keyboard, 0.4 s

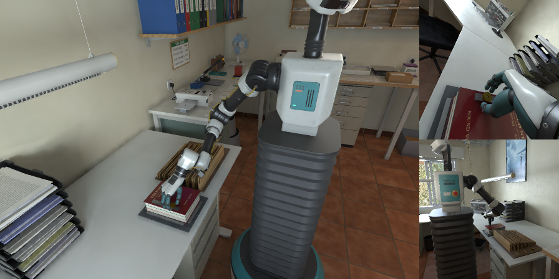R -191 770 739, -9 99 -9, -68 -12 -73, 32, tips 15 24 124, 24 70 126, 6 70 125, -10 40 66, -21 39 59. Base. Camera 864, -2 51 86, 100 4 0

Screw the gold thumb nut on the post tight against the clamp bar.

> x11 thumb 0 2 0 index 0 -11 1 middle 0 -9 0
